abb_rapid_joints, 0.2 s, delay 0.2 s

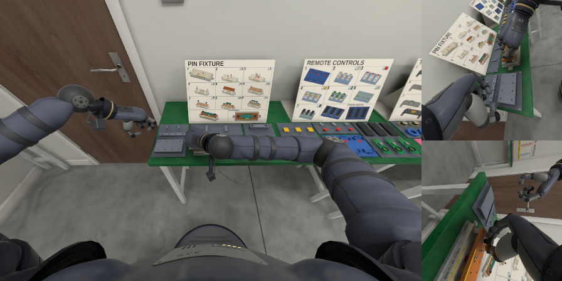R joints 63 24 -86 117 17 -65 6, 500 51 872, 69 -13 -71, 19 98 0, 15, tips 12 31 124, 23 58 124, 7 63 124, -10 42 56, -22 42 51. L joints 62 70 -61 111 94 -60 -19, 492 262 926, 0 0 -100, -58 81 -1, 11, tips 18 -28 106, 17 -66 108, 7 -43 74, -10 -40 66, -21 -39 59. Torso joints 643. Base. Head 0 52. Camera 124 1 1348, 62 0 -79, 0 -100 0
T_ROB_R: MoveAbsJ [63.4,23.6,-86.5,116.9,16.5,-64.9,6.2], vmax, fine, tool0;
T_ROB_R: g_MoveTo 15.0;
T_ROB_R: Set_thumb [12.5,30.7,123.5];
T_ROB_R: Set_index [23.0,58.3,124.0];
T_ROB_R: Set_middle [6.9,63.1,124.4];
T_ROB_R: Set_ring [-10.4,42.1,56.4];
T_ROB_R: Set_little [-21.6,41.6,51.3];
T_ROB_L: MoveAbsJ [62.4,70.4,-61.4,110.8,94.0,-59.8,-19.2], vmax, fine, tool0;
T_ROB_L: g_MoveTo 11.4;
T_ROB_L: Set_thumb [17.5,-28.1,106.1];
T_ROB_L: Set_index [17.4,-65.9,108.3];
T_ROB_L: Set_middle [6.5,-43.2,74.1];
T_ROB_L: Set_ring [-9.6,-40.1,65.9];
T_ROB_L: Set_little [-21.2,-38.9,59.3];
Set_torso [643.2];
Set_base [0.0,0.0,0.0];
Set_head [0.0,52.0];

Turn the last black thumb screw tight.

T_ROB_R: MoveAbsJ [61.2,15.0,-85.2,112.9,9.4,-83.2,16.7], vmax, fine, tool0;
T_ROB_R: g_MoveTo 0.0;
T_ROB_R: Set_thumb [21.3,62.7,108.5];
T_ROB_R: Set_index [21.0,47.2,119.0];
T_ROB_R: Set_middle [5.5,45.1,116.4];
T_ROB_R: Set_ring [-10.6,42.7,55.7];
T_ROB_R: Set_little [-21.2,41.6,51.2];
T_ROB_L: MoveAbsJ [62.5,70.0,-61.4,110.5,93.9,-60.0,-19.1], vmax, fine, tool0;
T_ROB_L: g_MoveTo 11.6;
T_ROB_L: Set_thumb [17.4,-28.0,106.1];
T_ROB_L: Set_index [17.3,-65.9,108.2];
T_ROB_L: Set_middle [6.5,-43.3,74.3];
T_ROB_L: Set_ring [-9.7,-40.0,65.8];
T_ROB_L: Set_little [-21.1,-38.8,59.0];
Set_head [-0.1,52.0];
